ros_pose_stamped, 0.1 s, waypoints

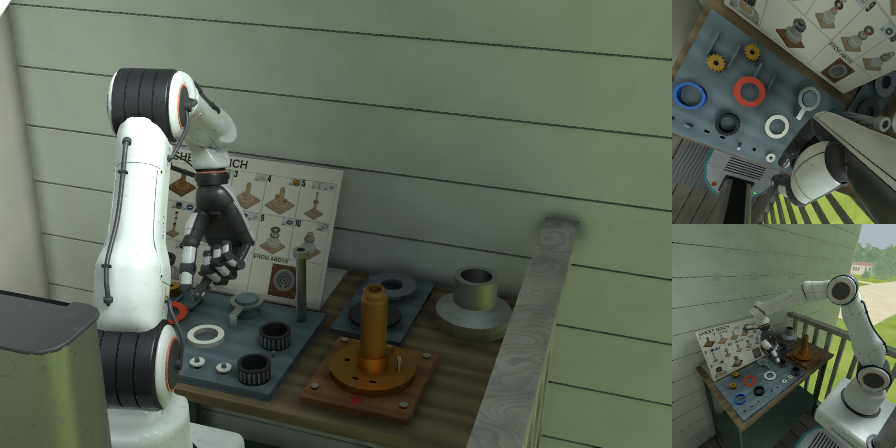R 487 130 158, -80 -1 -60, 58 -25 -78, 4, tips 21 48 176, 22 85 178, 9 62 106, -14 57 94, -30 56 85. Base. Camera -803 -580 952, 86 29 -42, 32 -95 1
pose: {position: {x: 0.4869, y: 0.1299, z: 0.1580}, orientation: {x: -0.705, y: -0.548, z: 0.358, w: 0.272}}
gripper: {position: 0.0044}
thumb: {thumb_x: 0.0212, thumb_y: 0.0478, thumb_z: 0.1764}
index: {index_x: 0.0222, index_y: 0.0848, index_z: 0.1778}
middle: {middle_x: 0.0091, middle_y: 0.0622, middle_z: 0.1057}
ring: {ring_x: -0.0141, ring_y: 0.0573, ring_z: 0.0938}
little: {little_x: -0.0302, little_y: 0.0556, little_z: 0.0847}
base: {forward: 0.0000, left: 0.0000, turn_left: 0.000}

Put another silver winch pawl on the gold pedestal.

pose: {position: {x: 0.4565, y: 0.2664, z: 0.1254}, orientation: {x: -0.937, y: -0.207, z: 0.255, w: 0.116}}
gripper: {position: 0.0043}
thumb: {thumb_x: 0.0212, thumb_y: 0.0474, thumb_z: 0.1764}
index: {index_x: 0.0221, index_y: 0.0847, index_z: 0.1778}
middle: {middle_x: 0.0090, middle_y: 0.0622, middle_z: 0.1059}
ring: {ring_x: -0.0144, ring_y: 0.0576, ring_z: 0.0928}
little: {little_x: -0.0297, little_y: 0.0556, little_z: 0.0850}
base: {forward: -0.0001, left: 0.0000, turn_left: 0.000}
